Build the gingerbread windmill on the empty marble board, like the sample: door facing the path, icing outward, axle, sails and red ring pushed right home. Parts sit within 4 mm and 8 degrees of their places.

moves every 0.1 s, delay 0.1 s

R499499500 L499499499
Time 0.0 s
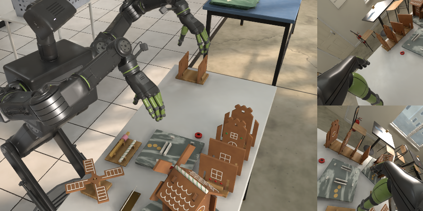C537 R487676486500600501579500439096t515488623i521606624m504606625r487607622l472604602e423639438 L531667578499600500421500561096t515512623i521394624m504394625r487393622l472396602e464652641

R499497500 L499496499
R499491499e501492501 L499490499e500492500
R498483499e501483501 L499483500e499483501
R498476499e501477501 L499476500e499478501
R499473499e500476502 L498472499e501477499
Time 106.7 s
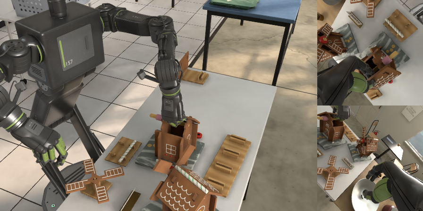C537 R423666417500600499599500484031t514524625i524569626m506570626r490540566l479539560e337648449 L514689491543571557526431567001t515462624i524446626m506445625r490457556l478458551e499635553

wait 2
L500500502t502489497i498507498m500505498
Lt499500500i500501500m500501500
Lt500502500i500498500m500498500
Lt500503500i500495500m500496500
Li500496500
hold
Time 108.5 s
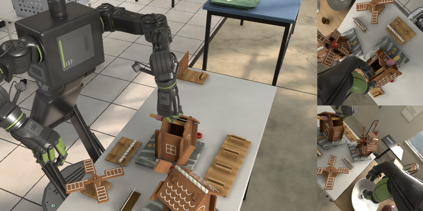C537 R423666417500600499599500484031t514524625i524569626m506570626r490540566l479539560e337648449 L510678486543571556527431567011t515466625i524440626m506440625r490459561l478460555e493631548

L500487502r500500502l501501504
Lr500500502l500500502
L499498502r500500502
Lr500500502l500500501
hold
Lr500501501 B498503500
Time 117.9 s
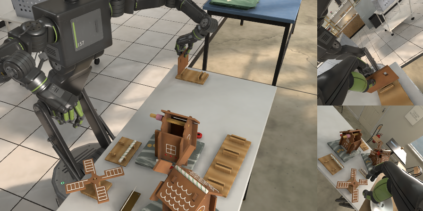C537 R428666456500600499599500484031t514524625i524569626m506570626r490540566l479539560e342648487 L528706637491600502592509461001t515461625i524446626m507445625r490458556l478459551e514649683

L498491502496488492500
L498492502495487491500
L498492502495486491500
L498493501495486492500
L498494501495489493500
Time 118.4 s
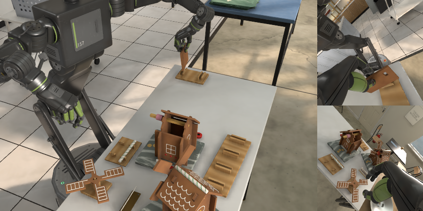C537 R428666456500600499599500484031t514524625i524569626m506570626r490540566l479539560e342649487 L528701637506600495598493481001t515461625i524446626m507445625r490458556l478459551e508646691

L498495500497493495500
L499496500498496497500
hold
L499499501
hold
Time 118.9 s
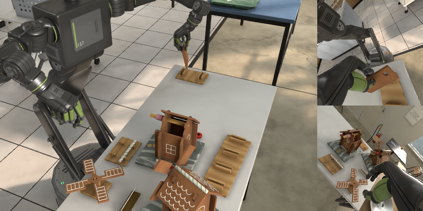C537 R428666456500600499599500484031t514524625i524569626m506570626r490540566l479539560e342649487 L528699637515599492599485494001t515461625i524446626m507445625r490458556l478459551e504646696

hold
B502499495
B507497482
B515494465
B521491449
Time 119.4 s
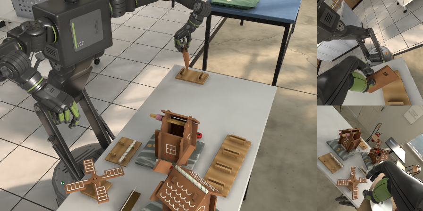C537 R423665455500600499598500481031t514524625i524569626m506570626r490540566l479539560e340649487 L529699632514599491598485490001t515461625i524446626m507445625r490458556l478459551e507646693

B524489441
B525488440
B523490447
B517493460
B509496478
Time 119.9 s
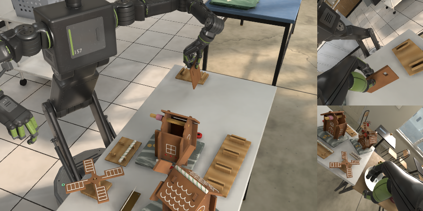C537 R395667438500600500592500460031t514524625i524569626m506570626r490540566l479539560e320648491 L537699588512599489594485469001t515461625i524446626m507445625r490458556l478459551e530646653

hold
hold
hold
hold
hold
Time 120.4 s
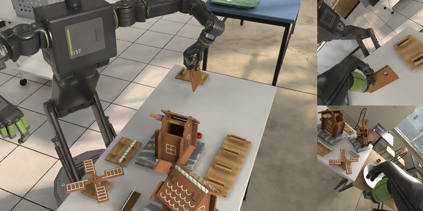C537 R393665440500600499591499459031t514524625i524569626m506570626r490540566l479539560e318648492 L537699588512599488594485468001t515461625i524446626m507445625r490458556l478459551e530646651

Lt504475489i496514494m498512493
hold
hold
hold
Lm501510494
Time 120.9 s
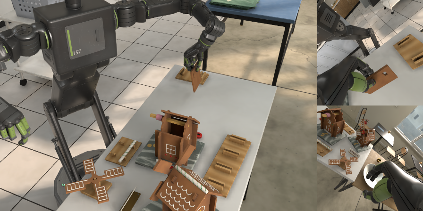C537 R393666439500600499591500459031t514524625i524569626m506570626r490540566l479539560e319649491 L537699588512599488594485468001t515462625i523445626m504445625r490458556l478459551e530646651

R502498502500501498500t501504499i500497499m500498499 L500495499500499501500
R507496505500502496500t501509498i499495499m500496499r500500498l500501498 L500487496499497502500
R515496511499504492500t501503500i500498500m500499500r499500500l500500499 L501478488498493504500
R524499517499506487500t500505499i500498500m500498500r500500499l500500499 L503471478497490507500
R530503521499507484500t500497500i500501500m500501500r500500501l500500501 L504470467497487509500
